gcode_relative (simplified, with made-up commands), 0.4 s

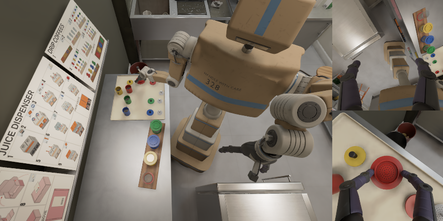R -80 -662 30, -21 -45 -87, -90 43 0, 64, tips 0 -41 146, 0 40 147. L 383 142 559, 0 0 -100, 0 -100 0, 126, tips 0 75 146, 0 -74 147. Base. Camera 601 -48 1134, -41 -22 -89, -47 88 0

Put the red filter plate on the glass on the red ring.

T1 G91 G1 X16.3 Y1.1 Z58.4 A0.7 B-0.3 C3.3 S48.8
